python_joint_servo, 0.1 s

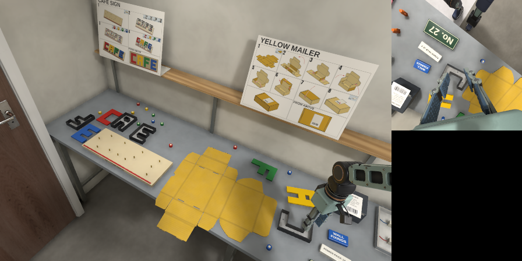R joints -11 32 18 106 -14 44 -16, 458 205 945, -1 0 -100, -80 61 1, 45. Torso joints 394. Base. Camera -172 338 1760, 64 39 -66, 56 -83 5
arm.servo_j([-0.191, 0.566, 0.322, 1.855, -0.242, 0.769, -0.277])
arm.gripper.move(0.045)
torso.move(0.394)
base.move(0.000, 0.000, 0.000)

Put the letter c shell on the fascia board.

arm.servo_j([-0.182, 0.655, 0.361, 1.817, -0.336, 0.735, -0.480])
